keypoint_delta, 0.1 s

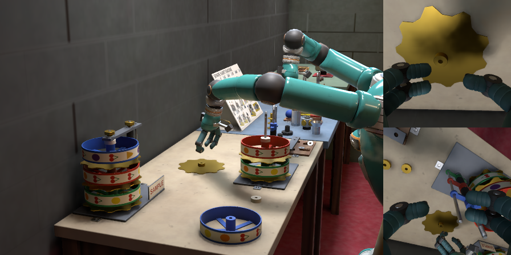R 335 372 1823, -13 99 -10, 21 -8 -98, 40, tips 0 -29 130, 12 28 131, -12 28 131. L 43 524 1759, -18 96 21, -53 8 -84, 35, tips 0 27 130, 12 -25 131, -12 -26 131. Base. Camera 597, 0 24 97, 100 1 0

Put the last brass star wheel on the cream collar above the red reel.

R510525544507500498503500507t500499500i500500500m500500500 L494530520498501499503499506t500500500i500500500m500500500 B500500500
